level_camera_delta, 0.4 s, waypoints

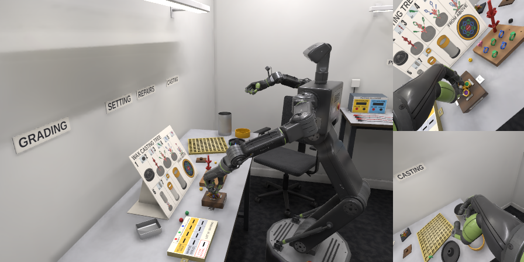R 341 376 1889, -69 57 -44, -53 1 85, 8, tips 18 30 106, 18 64 107, 6 43 74, -10 40 66, -21 39 59. L 58 638 1064, 0 100 -1, 87 -1 -49, 0, tips 13 -40 123, 25 -58 126, 6 -48 122, -10 -43 56, -22 -42 51. Base. Camera 697, -1 32 95, 100 3 0

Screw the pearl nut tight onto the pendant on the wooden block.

R499501501500500500500i500500500m500500500r500500500l500500500 L499501501501543499500t508491497i497513495m500499501r500500500l500500500 B500500500
